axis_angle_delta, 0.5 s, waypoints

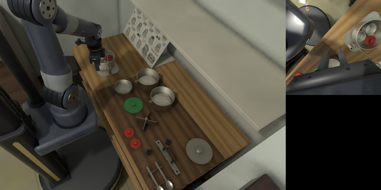R 280 171 152, 0 2 -100, 48 88 1, 30. Base. Camera 69 -564 907, 35 48 -80, 86 -51 7

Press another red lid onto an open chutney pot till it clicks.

position: -1.2 -19.3 -3.6; rotation: -0.03 -0.01 -1.00 15.9
base: 0.0 0.0 0.0
